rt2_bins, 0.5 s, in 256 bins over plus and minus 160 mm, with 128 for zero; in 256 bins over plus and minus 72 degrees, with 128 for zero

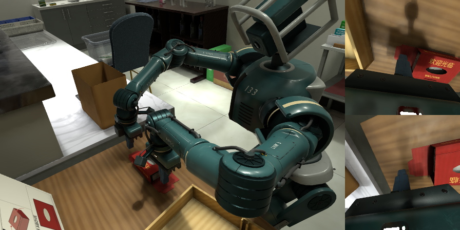R 530 16 33, 10 -14 -98, -59 79 -17, 0. L 400 194 35, 2 2 -100, 59 -81 0, 0. Base. Camera 354 718 600, 1 -84 -54, -100 2 -6

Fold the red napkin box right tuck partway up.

0 128 128 113 129 129 127 255 129 126 110 128 128 127 255 128 128 128
